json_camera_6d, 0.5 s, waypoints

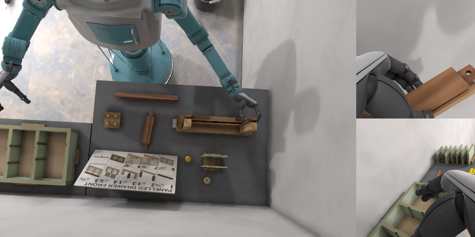R -634 -54 1091, 25 86 45, -97 23 10, 96, tips 15 -12 123, 21 106 124, 4 106 125. L 323 7 1297, -14 92 -38, -99 -14 1, 34, tips 15 -22 124, 24 -71 125, 7 -72 125. Base. Camera 2244, 0 -12 -99
{"right": {"position": [-0.634, -0.054, 1.091], "rotation": [0.018, 0.460, -0.888, -0.969, 0.227, 0.098], "gripper": 0.096, "thumb": [0.015, -0.012, 0.123], "index": [0.021, 0.106, 0.124], "middle": [0.004, 0.106, 0.125]}, "left": {"position": [0.323, 0.007, 1.297], "rotation": [0.044, -0.374, -0.926, -0.990, -0.143, 0.010], "gripper": 0.034, "thumb": [0.015, -0.022, 0.124], "index": [0.024, -0.071, 0.125], "middle": [0.007, -0.072, 0.125]}, "base": [0.000, 0.000, 0.000]}

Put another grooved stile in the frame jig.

{"right": {"position": [-0.634, -0.054, 1.091], "rotation": [0.018, 0.460, -0.888, -0.969, 0.227, 0.098], "gripper": 0.096, "thumb": [0.015, -0.012, 0.123], "index": [0.021, 0.106, 0.124], "middle": [0.004, 0.106, 0.125]}, "left": {"position": [0.323, 0.008, 1.308], "rotation": [0.045, -0.373, -0.927, -0.990, -0.143, 0.010], "gripper": 0.020, "thumb": [0.018, -0.049, 0.116], "index": [0.023, -0.057, 0.122], "middle": [0.006, -0.059, 0.120]}, "base": [0.000, 0.000, 0.000]}
